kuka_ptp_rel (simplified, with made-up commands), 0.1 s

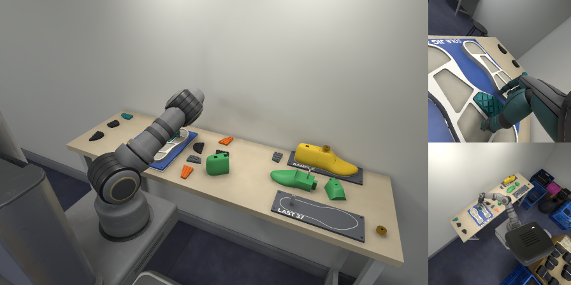R joints 24 61 50 74 -5 56 -84, 530 164 45, -3 2 -100, -6 100 2, 42, tips 13 1 105, 13 75 106, 5 37 57. Torso joints 508. Base. Camera -260 -422 662, 75 35 -57, 43 -90 1

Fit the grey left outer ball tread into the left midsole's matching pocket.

PTP_REL {A1 1.34, A2 0.03, A3 -0.17, A4 -1.02, A5 0.56, A6 4.38, A7 -0.14}
GRIP(49.9)
SET_thumb({thumb_x -0.1, thumb_y 1.2, thumb_z 0.0})
